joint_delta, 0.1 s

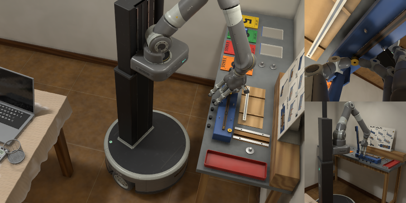R joints -51 34 -38 124 27 51 88, 433 159 72, -16 8 -98, -47 -88 0, 16, tips 0 -22 157, 30 100 174, 0 18 159, -30 101 173. Torso joints 784. Base. Camera 921 -1196 1495, -40 54 -74, 79 61 2

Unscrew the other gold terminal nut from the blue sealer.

R480501467521570492618503t500499500i500502499m500502500r500503498 B500500500
